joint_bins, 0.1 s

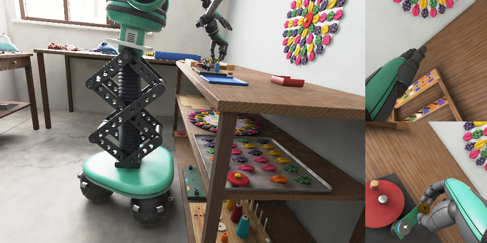R joints 107 18 -110 114 53 -62 83, 429 87 883, 0 0 -100, 89 45 0, 24, tips 16 28 124, 23 68 125, 6 67 124, -10 41 64, -21 39 58. L joints 18 126 -13 116 110 -40 21, 471 392 1053, 0 0 -100, -100 0 0, 29, tips 56 -104 74, 27 -143 97, 5 -153 102, -18 -145 97, -39 -121 88. Torso joints 230. Base. Camera 144 -1160 916, 10 94 -31, 99 -7 9

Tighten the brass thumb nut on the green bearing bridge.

125 121 132 128 122 104 158 67 128 128 128 128 128 128 128 127 128 128 128 128 128 128 128 129 128 127 128 128 128 128 79 128 128 128 128 128 128 128 128 128 128 128 128 128 128 128 128 128 128 128
